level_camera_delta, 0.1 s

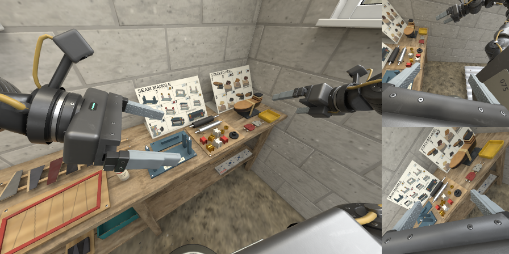R 342 225 389, -25 57 78, 91 42 -2, 110. L -51 160 171, 80 51 32, 35 3 -93, 110. Base. Head -17 40. Camera 1377, 0 65 76, 100 0 0

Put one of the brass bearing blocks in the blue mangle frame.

R502510504500501504500 L500500500 B500500500 E499501
